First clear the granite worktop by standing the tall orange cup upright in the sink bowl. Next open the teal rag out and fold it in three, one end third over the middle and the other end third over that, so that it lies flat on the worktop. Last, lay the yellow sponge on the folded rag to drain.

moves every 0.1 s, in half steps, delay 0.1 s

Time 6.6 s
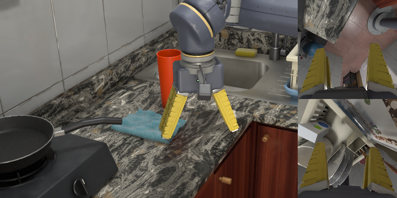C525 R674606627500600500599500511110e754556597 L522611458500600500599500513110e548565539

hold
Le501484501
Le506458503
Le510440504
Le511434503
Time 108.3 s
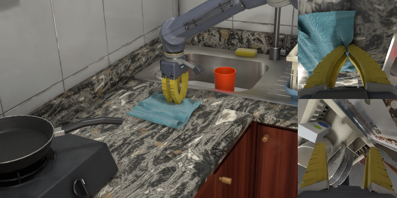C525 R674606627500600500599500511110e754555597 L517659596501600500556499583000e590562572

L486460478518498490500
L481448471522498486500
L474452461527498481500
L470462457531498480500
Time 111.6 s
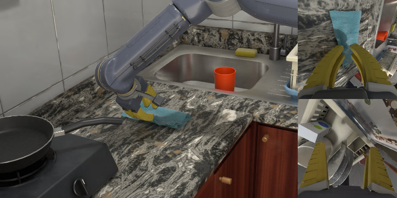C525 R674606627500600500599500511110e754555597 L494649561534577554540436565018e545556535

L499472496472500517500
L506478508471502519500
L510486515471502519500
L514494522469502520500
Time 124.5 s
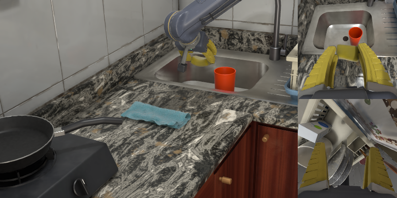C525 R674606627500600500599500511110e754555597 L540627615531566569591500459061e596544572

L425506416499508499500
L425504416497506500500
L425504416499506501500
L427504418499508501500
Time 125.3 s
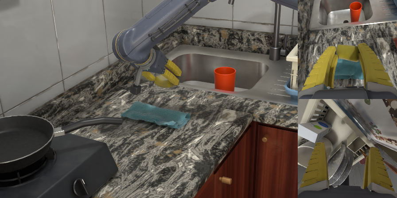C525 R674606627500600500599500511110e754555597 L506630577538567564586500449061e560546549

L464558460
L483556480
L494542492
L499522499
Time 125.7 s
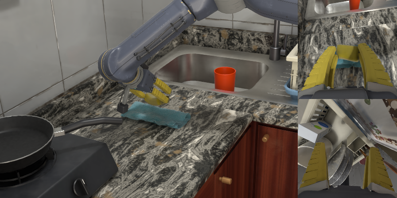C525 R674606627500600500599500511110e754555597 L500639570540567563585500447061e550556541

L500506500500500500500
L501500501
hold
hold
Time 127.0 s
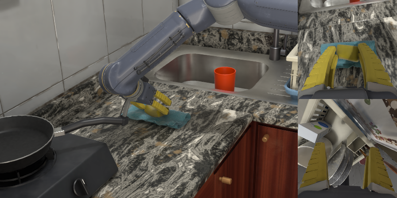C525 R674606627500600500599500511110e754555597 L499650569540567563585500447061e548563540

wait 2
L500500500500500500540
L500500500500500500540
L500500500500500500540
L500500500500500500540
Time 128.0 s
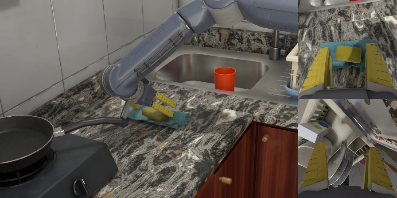C525 R674606627500600500599500511110e754555597 L499650569539567563585500447102e548564539

hold
hold
hold
hold
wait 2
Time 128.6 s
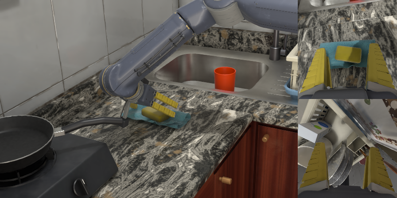C525 R674606627500600500599500511110e754555597 L499650569539567563585500447108e548564539

L500490500
L499474499
L497452497
L497430494
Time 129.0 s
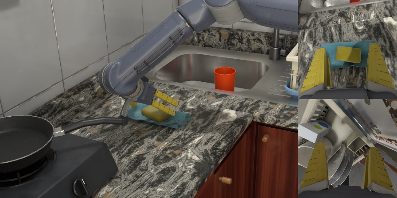C525 R674606627500600500599500511110e754555597 L499648569539567563585500447108e548562540

L500418497493500504500
L501422501480500512500
L504428507471502516500
L504430510468502519500
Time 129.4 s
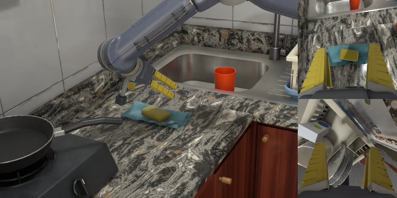C525 R674606627500600500599500511110e754555597 L499632568536572559585500448108e553549543

L504434510469500520500
L504442510471500519500
L504452507476500513500
L503466506483500509500
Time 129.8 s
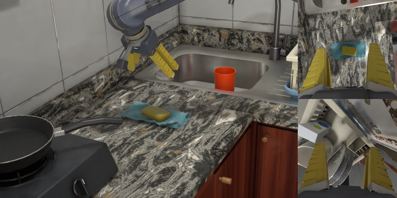C525 R674606627500600500599500511110e754555597 L500618570525588541585500447108e567541554

L501480504490500507500
hold
hold
hold
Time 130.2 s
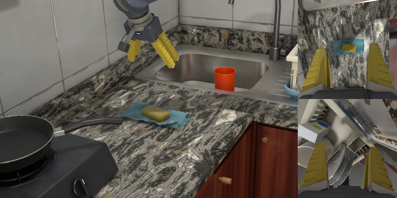C525 R674606627500600500599500511110e754555597 L500613571520592533585500448108e572540557

hold
hold
hold
hold
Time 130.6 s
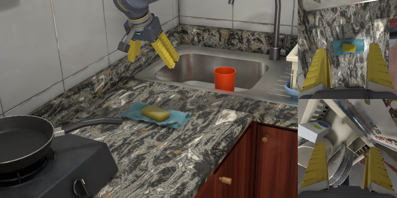C525 R674606627500600500599500511110e754555597 L500613571520592533585500447108e572540557

hold
hold
hold
hold
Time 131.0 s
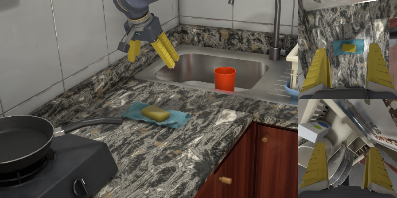C525 R674606627500600500599500511110e754555597 L500613571520592533585500447108e572540557

done
